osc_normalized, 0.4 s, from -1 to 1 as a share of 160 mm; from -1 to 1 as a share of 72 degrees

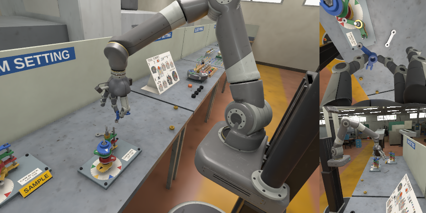R 557 138 1048, 5 -2 -100, 98 -22 5, 22, tips 0 -23 175, 30 99 175, 0 22 177, -30 94 176. Base. Camera 37 608 1482, 47 -73 -50, -81 -58 9

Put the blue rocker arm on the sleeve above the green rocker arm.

[-0.146, 0.507, 0.170, 0.001, -0.002, 0.387, 0.91, 0.000, 0.000, 0.000, 0.000, 0.000, 0.000, 0.000, 0.000, 0.000, 0.000, 0.000, 0.000, 0.000, 0.000, 0.000]
